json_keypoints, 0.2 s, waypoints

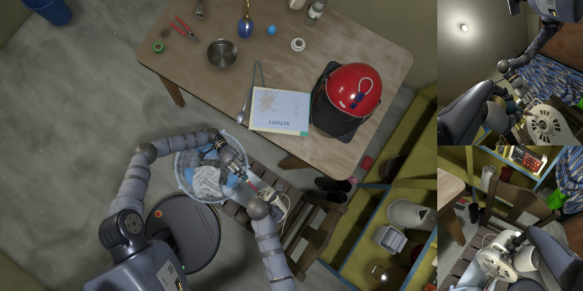R 549 35 886, 9 23 -97, 40 -90 -17, 0, tips 16 46 122, 22 53 126, 5 47 122, -11 45 120, -26 51 110. L 500 204 880, 34 -91 -22, 16 29 -94, 12, tips 25 -30 123, 23 -60 125, 5 -55 122, -10 -43 56, -22 -41 51. Camera 413 237 1897, 5 12 -99, 89 -45 -1
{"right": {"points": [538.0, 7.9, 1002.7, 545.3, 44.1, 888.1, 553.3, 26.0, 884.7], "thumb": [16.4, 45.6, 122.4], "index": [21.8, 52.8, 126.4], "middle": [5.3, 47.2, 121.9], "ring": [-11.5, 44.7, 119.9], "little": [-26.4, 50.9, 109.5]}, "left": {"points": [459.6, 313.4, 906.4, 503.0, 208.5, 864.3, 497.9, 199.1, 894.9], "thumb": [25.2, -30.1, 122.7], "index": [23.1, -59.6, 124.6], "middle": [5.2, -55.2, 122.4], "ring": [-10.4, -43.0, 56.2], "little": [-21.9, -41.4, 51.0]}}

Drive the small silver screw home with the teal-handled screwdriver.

{"right": {"points": [537.4, 13.0, 999.4, 544.1, 50.2, 885.0, 552.1, 32.3, 881.4], "thumb": [19.5, 78.6, 102.4], "index": [17.6, 24.9, 112.1], "middle": [5.1, 42.7, 119.4], "ring": [-10.9, 41.6, 118.3], "little": [-25.3, 47.3, 108.2]}, "left": {"points": [461.2, 304.2, 902.6, 502.3, 196.3, 868.4, 496.5, 190.1, 887.0], "thumb": [19.4, -59.3, 110.6], "index": [20.4, -43.9, 118.4], "middle": [5.4, -45.5, 117.4], "ring": [-10.5, -43.4, 56.0], "little": [-21.2, -41.0, 51.6]}}
